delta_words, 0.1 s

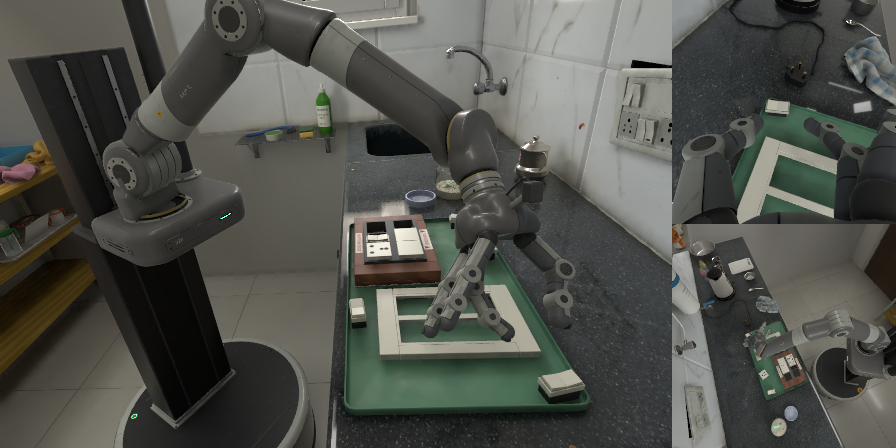R 219 362 387, 13 65 -75, -98 -5 -21, 55, tips 0 -40 176, 30 125 157, 0 38 178, -30 124 157. Base. Camera 444, -4 46 88, 100 9 0

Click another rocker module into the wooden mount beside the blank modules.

R right 15 down 7 near 31 cw 2 open 1t500499500i500499500m500500500r500500500 B500500500
